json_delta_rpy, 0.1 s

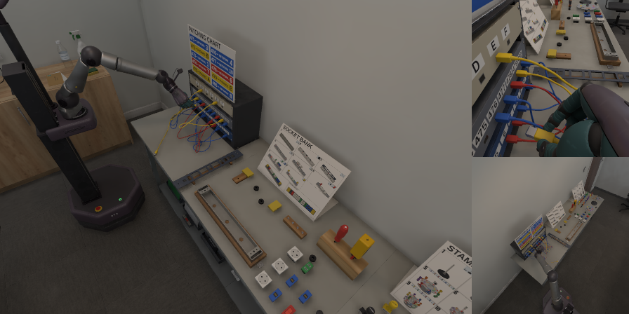R 675 -360 983, 58 -8 -81, -13 -99 0, 2, tips 15 34 124, 16 58 125, 7 45 63, -10 43 56, -22 42 51. Base. Camera 161 -1588 1842, 40 59 -70, 84 -55 2

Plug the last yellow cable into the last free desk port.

{"arm": {"position": {"x": 8.5, "y": -0.2, "z": -9.7}, "rotation": {"roll": -0.2, "pitch": -0.1, "yaw": 0.8}, "grip": 0.00, "little": {"little_x": -0.3, "little_y": 0.0, "little_z": -1.0}}}
